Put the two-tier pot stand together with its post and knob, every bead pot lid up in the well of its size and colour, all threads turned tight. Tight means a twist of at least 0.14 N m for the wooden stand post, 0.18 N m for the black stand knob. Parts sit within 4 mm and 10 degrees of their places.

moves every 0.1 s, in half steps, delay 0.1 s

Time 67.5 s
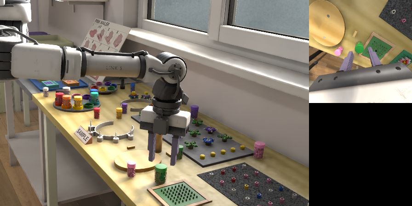C518 R508609464499600499595501469044e423542439

R499510502
R499520504
R498530506e500508500
R497534503
R499528502
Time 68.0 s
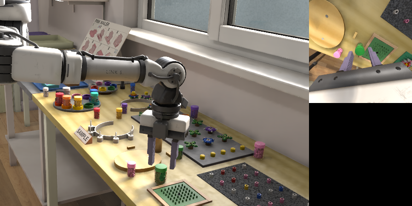C518 R508614465499600499595501469044e423545439

R500518500
R500510500
hold
hold
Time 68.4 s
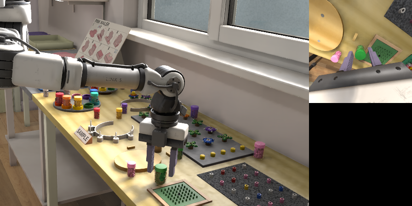C518 R508617465499600499595501469044e423546439

R500500500500500500480
hold
hold
hold
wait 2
